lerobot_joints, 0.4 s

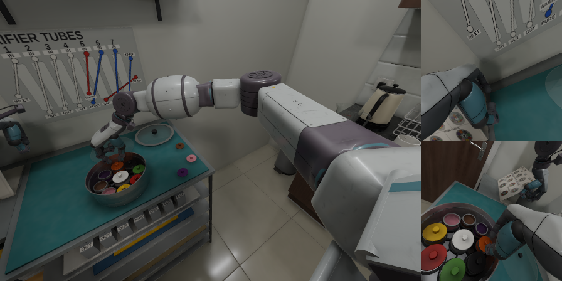R joints 113 38 -95 84 106 -47 -30, 819 -58 944, 1 3 -100, 36 93 3, 9, tips 22 37 153, 23 78 155, 9 55 83. L joints 127 23 -120 55 88 -45 44, 1034 188 997, 0 -1 -100, -100 -7 0, 15, tips 24 -33 133, 26 -83 135, 8 -54 93. Torso joints 450. Base. Camera 198 -55 1419, 60 -50 -62, -64 -77 0
{"right_j1.pos": 112.5, "right_j2.pos": 37.5, "right_j3.pos": -95.2, "right_j4.pos": 84.2, "right_j5.pos": 106.2, "right_j6.pos": -47.4, "right_j7.pos": -29.9, "right_grip.pos": 8, "right_thumb_x.pos": 21.9, "right_thumb_y.pos": 36.9, "right_thumb_z.pos": 153.0, "right_index_x.pos": 23.3, "right_index_y.pos": 78.3, "right_index_z.pos": 155.2, "right_middle_x.pos": 9.0, "right_middle_y.pos": 54.6, "right_middle_z.pos": 83.4, "left_j1.pos": 126.9, "left_j2.pos": 22.7, "left_j3.pos": -120.1, "left_j4.pos": 55.4, "left_j5.pos": 88.1, "left_j6.pos": -45.2, "left_j7.pos": 44.3, "left_grip.pos": 13, "left_thumb_x.pos": 24.0, "left_thumb_y.pos": -33.2, "left_thumb_z.pos": 133.2, "left_index_x.pos": 25.7, "left_index_y.pos": -83.3, "left_index_z.pos": 135.1, "left_middle_x.pos": 8.4, "left_middle_y.pos": -54.4, "left_middle_z.pos": 93.3, "t1.pos": 450.1, "forward.pos": 0.0, "left.pos": 0.0, "turn_left.pos": 0.0}

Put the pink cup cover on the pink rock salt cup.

{"right_j1.pos": 115.8, "right_j2.pos": 46.8, "right_j3.pos": -96.6, "right_j4.pos": 93.2, "right_j5.pos": 102.9, "right_j6.pos": -46.9, "right_j7.pos": -22.2, "right_grip.pos": 6, "right_thumb_x.pos": 21.9, "right_thumb_y.pos": 37.2, "right_thumb_z.pos": 153.0, "right_index_x.pos": 23.0, "right_index_y.pos": 78.2, "right_index_z.pos": 155.1, "right_middle_x.pos": 8.9, "right_middle_y.pos": 52.5, "right_middle_z.pos": 90.3, "left_j1.pos": 127.0, "left_j2.pos": 22.7, "left_j3.pos": -120.1, "left_j4.pos": 55.4, "left_j5.pos": 88.1, "left_j6.pos": -45.2, "left_j7.pos": 44.3, "left_grip.pos": 13, "left_thumb_x.pos": 23.9, "left_thumb_y.pos": -33.4, "left_thumb_z.pos": 133.2, "left_index_x.pos": 25.7, "left_index_y.pos": -83.3, "left_index_z.pos": 135.1, "left_middle_x.pos": 8.4, "left_middle_y.pos": -54.5, "left_middle_z.pos": 92.8, "t1.pos": 449.6, "forward.pos": 0.0, "left.pos": 0.1, "turn_left.pos": 0.0}
